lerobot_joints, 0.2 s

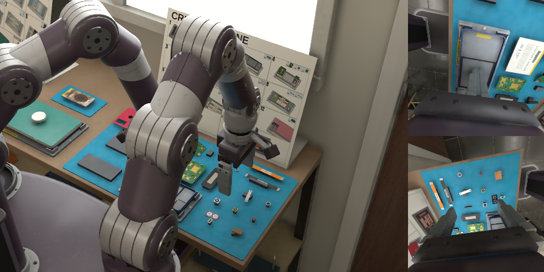R joints -3 30 14 107 1 29 -88, 441 -168 98, 1 1 -100, -100 0 -1, 94. L joints -31 36 21 104 1 19 -61, 371 -2 31, -1 0 -100, 100 -2 -1, 0. Torso joints 714. Base. Camera -397 -586 1066, 63 38 -67, 52 -85 1
{"right_j1.pos": -3.0, "right_j2.pos": 30.3, "right_j3.pos": 13.6, "right_j4.pos": 106.8, "right_j5.pos": 0.8, "right_j6.pos": 28.6, "right_j7.pos": -87.7, "right_grip.pos": 100, "left_j1.pos": -31.4, "left_j2.pos": 35.8, "left_j3.pos": 21.2, "left_j4.pos": 104.3, "left_j5.pos": 1.0, "left_j6.pos": 18.9, "left_j7.pos": -60.7, "left_grip.pos": 0, "t1.pos": 713.9, "forward.pos": 0.0, "left.pos": 0.0, "turn_left.pos": 0.0}

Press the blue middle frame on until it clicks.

{"right_j1.pos": -3.0, "right_j2.pos": 30.5, "right_j3.pos": 13.6, "right_j4.pos": 106.6, "right_j5.pos": 0.8, "right_j6.pos": 28.8, "right_j7.pos": -87.7, "right_grip.pos": 100, "left_j1.pos": -31.4, "left_j2.pos": 36.9, "left_j3.pos": 21.6, "left_j4.pos": 103.6, "left_j5.pos": 1.1, "left_j6.pos": 17.9, "left_j7.pos": -60.9, "left_grip.pos": 1, "t1.pos": 713.6, "forward.pos": 0.0, "left.pos": 0.0, "turn_left.pos": 0.0}
